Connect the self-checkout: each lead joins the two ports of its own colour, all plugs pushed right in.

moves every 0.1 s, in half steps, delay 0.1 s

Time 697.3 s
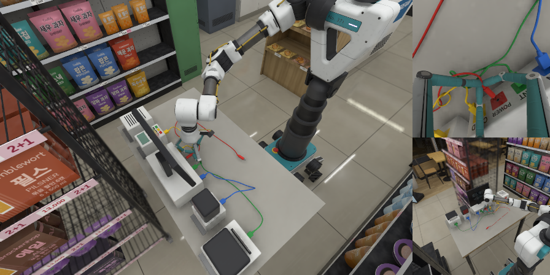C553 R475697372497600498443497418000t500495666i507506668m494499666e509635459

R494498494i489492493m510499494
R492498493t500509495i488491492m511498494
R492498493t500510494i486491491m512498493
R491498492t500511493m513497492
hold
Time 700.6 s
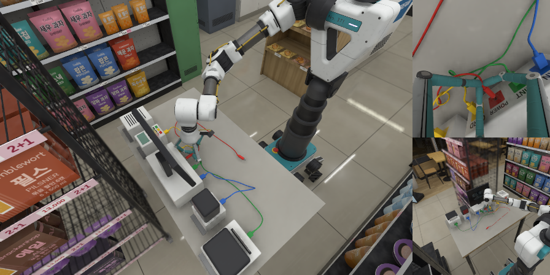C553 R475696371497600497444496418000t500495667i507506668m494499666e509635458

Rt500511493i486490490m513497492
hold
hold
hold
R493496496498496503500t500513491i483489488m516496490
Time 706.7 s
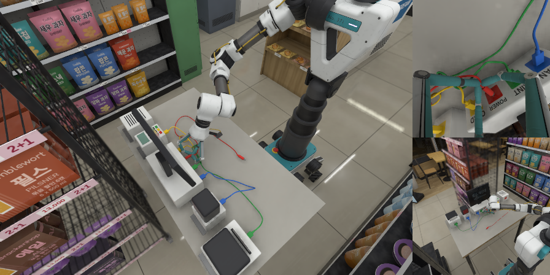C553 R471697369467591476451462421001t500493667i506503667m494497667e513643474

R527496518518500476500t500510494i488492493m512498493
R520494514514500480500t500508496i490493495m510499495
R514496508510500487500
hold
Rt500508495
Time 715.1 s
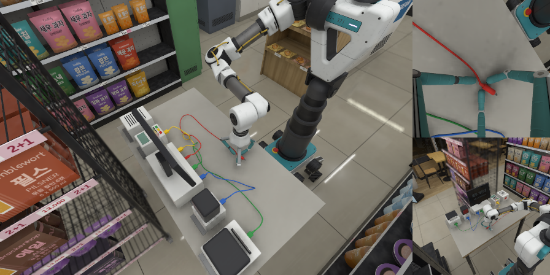C553 R525706373500600500582500443024t500482667i516509667m484510668e507634463

R504504500500500500500t500504501i496498500m504497500
Rt500503501i496498500m504498500
Rt500500501i499500500m501500500
Rt500503499i496498498m503498498
Rt500505497i493496496m507496496
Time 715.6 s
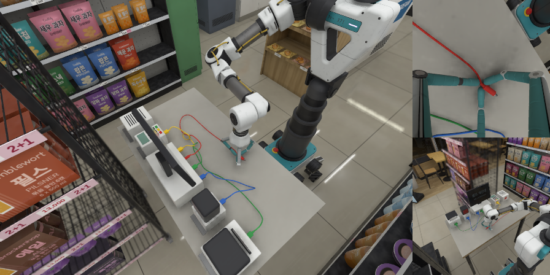C553 R524706373500600500583500444011t500490666i511506667m489506667e507634463

Rt500506497i492496495m508496495
R502500501t500505498
Ri494497498m505499499
Rt500501500i496497499m503500500
Rt500501500
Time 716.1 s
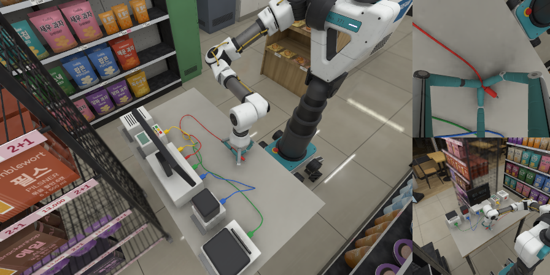C553 R525706373500600500583500444003t500494664i508505665m493503665e508634463

Rt500502500i495497499
Rm504499499
R503500499i495497498
Rt500504499i493496497m505498498
Rt500504498i492495496m506498497
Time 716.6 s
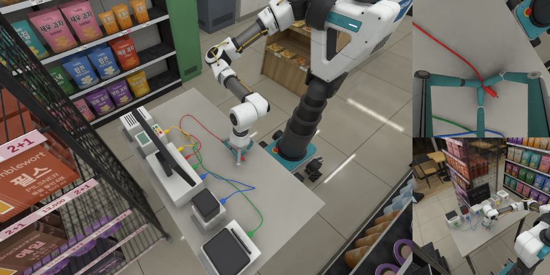C553 R525706373500600500582500443003t500494665i508505666m493502666e507634463

Rt500505498m507498497
hold
Rm507498497
hold
hold
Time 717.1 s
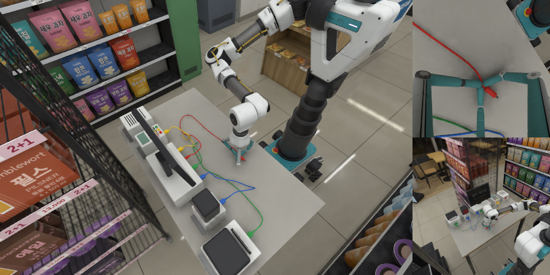C553 R525706373500600500582500443002t500495665i508505666m493502666e508634463

hold
hold
hold
hold
R503492499t500506497i491494495m508497495
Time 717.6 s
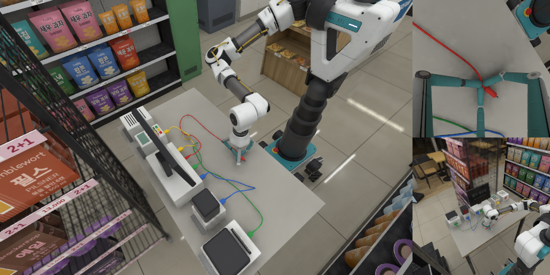C553 R525706373500600500582500443002t500495665i508505666m493502666e507634463

R501480503i490493495m510496495
R485460514500502500500i491494495m508497496
R467442530500508500500t500504498i493495497m507498497
R439438550499524502500
R419446569500540500500i492495496
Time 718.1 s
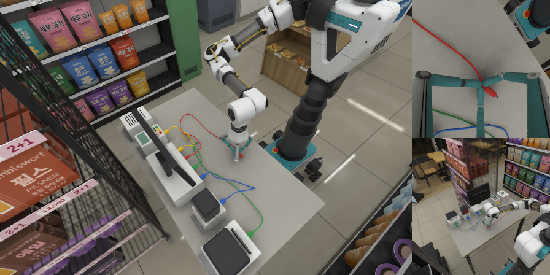C553 R522701376500600500581500442002t500495666i508505666m493502666e506632465

R406458580499554502500
R404468583500562500500
R403476581499566502500
R404480579500568500500e496474583
R405484577499568502500
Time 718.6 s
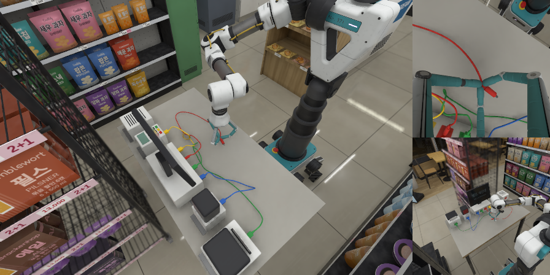C553 R503693391499600499554499416002t500495666i508505666m493502666e503627481

R405486577499568502500
R405490577499568502500
R405492577499568502500
R404494576499568502500
R402494575499568502500
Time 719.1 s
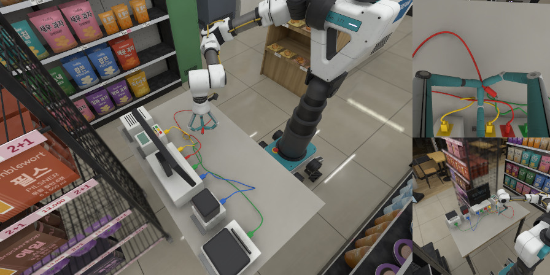C553 R484692406499600499510499400002t500495666i508505666m493502666e503623496

R401496577497568501500
R398496578497566501500
R395498579497566501500
R393500579497564501500
R388504579499560502500e500484521
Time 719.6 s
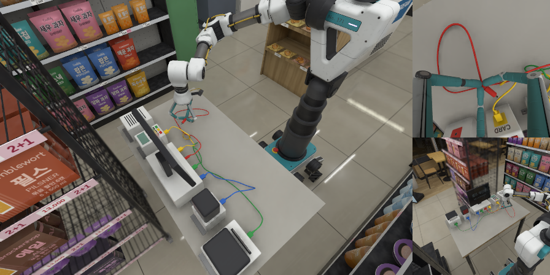C553 R463691421498600498464497407002t500495666i508505666m493502666e505620505

R382506582499556502500e497484510
R377510579499544502500
R373512573499532502500
R389516554499518502500
R409518534t500505497
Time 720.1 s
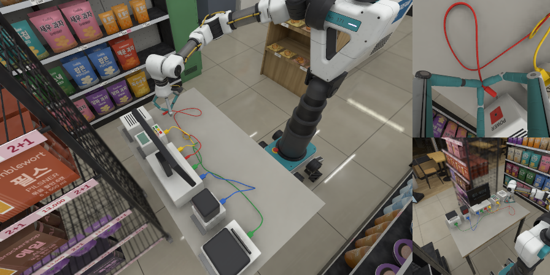C553 R438694437498600498436497423002t500495666i508505666m493502666e504617506

R443512516t500506497i490494495m509497496
Rt500505497i492495495m508498496
Ri492495496m507498496
hold
hold
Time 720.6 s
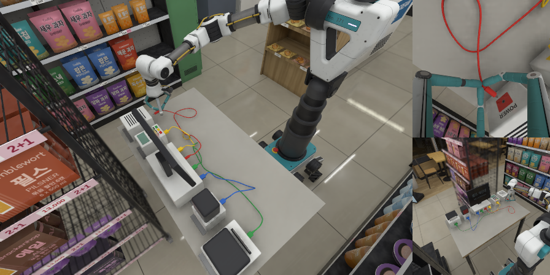C553 R429696440497600498435496424002t500495666i508505666m493502666e502618501

R496500491497506505500m508497496
R490502485494510506500t500506497i491494495
R488502484494510506500
R490500485
R493498489
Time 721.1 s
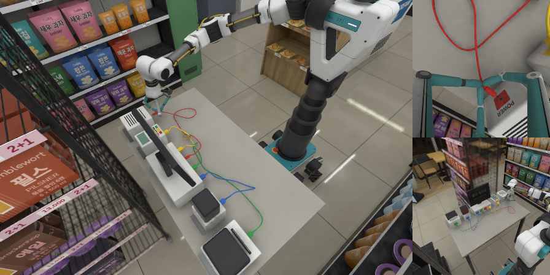C553 R427697438494600495432493427001t500495666i508505666m493502666e503618500

R495496493
R496496495
R496496495
R496496495
R496496495
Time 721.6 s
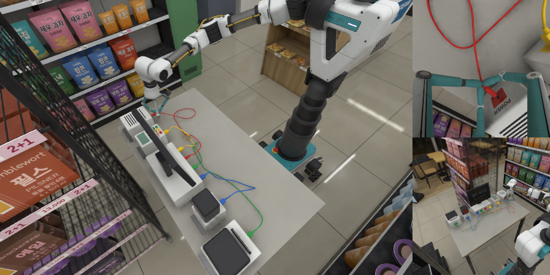C553 R425697436494600495431492428001t500495666i508505667m493502666e502619498

R496496495
R497496494
Rt500507496i489493494m510496495
Rt500508495i488493493m511496494
Rt500510494i487492492m513495493
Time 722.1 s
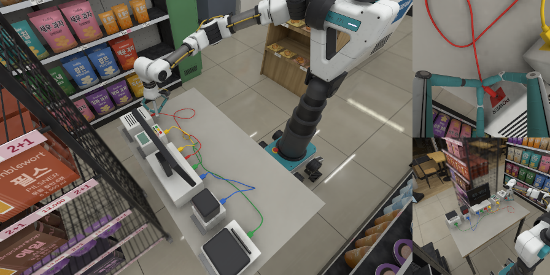C553 R424697436494600495431492428001t500495666i507504667m493501666e502619496

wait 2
R497492498497500505500t500512492i484491490m515494490
R492490498494500510500t500513492m516494490
R490488497489500515500
R488490493488500516500
R487494490489500515500
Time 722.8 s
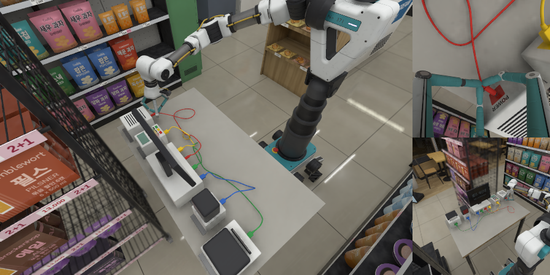C553 R423696436489599492432486428000t500495666i507504666m494500666e503619500

R486494485491500511500
R484494484
R482492483
R484492484
R488492489499500502500
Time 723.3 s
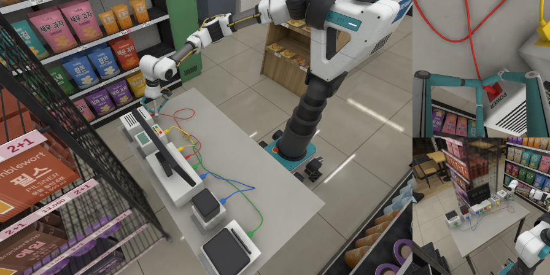C553 R421696434483598488433479429000t500494666i507502666m494498666e504620503

hold
hold
hold
R497494494t500513493i485494491m513497492
R502494497t500507497i491497495m507501496
R504496500t500494501i503504500m495507501
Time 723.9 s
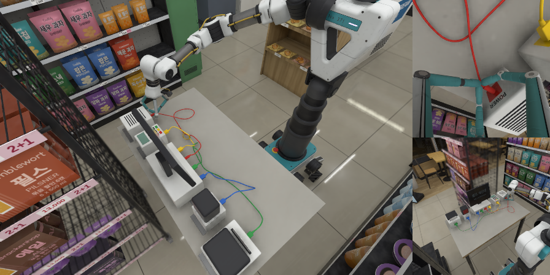C553 R421696434482597487433478429001t500493666i507502666m494498666e504620503

R508496502t500489502i508507501m490510502
R511494504t500488502i508507501m490511502
R514488508m491511502
R516472509t500499500i502501500m494509501
R516456512m496506501
